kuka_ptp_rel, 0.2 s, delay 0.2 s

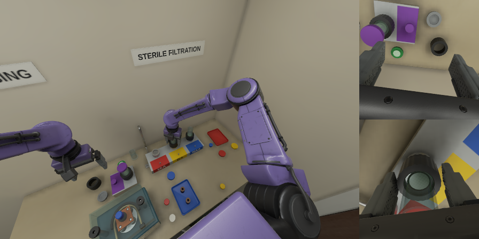R joints 117 33 35 95 -48 -61 -76, 526 -229 81, 0 0 -100, -71 -70 0, 64. L joints 151 14 23 109 -13 -61 46, 471 161 232, 0 0 -100, 7 100 0, 94. Torso joints 825. Base. Camera 122 -41 696, 63 -36 -69, -50 -87 0

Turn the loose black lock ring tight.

R: PTP_REL {A1 2.26, A2 -2.86, A3 -4.03, A4 0.02, A5 2.82, A6 3.40, A7 19.65}
R: GRIP(49.1)
L: PTP_REL {A1 -0.09, A2 -0.01, A3 0.00, A4 -0.09, A5 0.01, A6 -0.02, A7 -0.03}
